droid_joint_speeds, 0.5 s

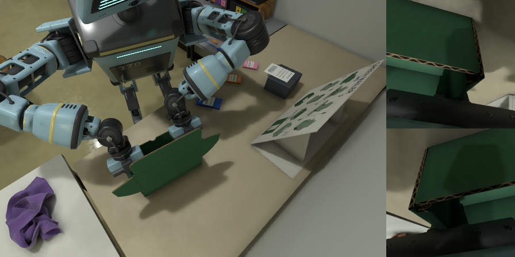R joints 144 34 -124 112 64 -54 80, 577 -150 24, 48 8 -87, -16 99 0, 14. L joints 143 17 -120 112 66 -70 113, 537 71 29, 50 9 -86, -17 98 0, 9. Torso joints 277. Base. Camera 885 -44 714, -53 18 -83, 36 93 -3

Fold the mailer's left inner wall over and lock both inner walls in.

[0.03, 0.01, 0.02, 0.00, 0.07, -0.02, -0.04, 0.87, 0.09, -0.01, 0.04, 0.04, 0.06, -0.07, -0.01, 1.00, 0.000, 0.000, 0.000, 0.000]
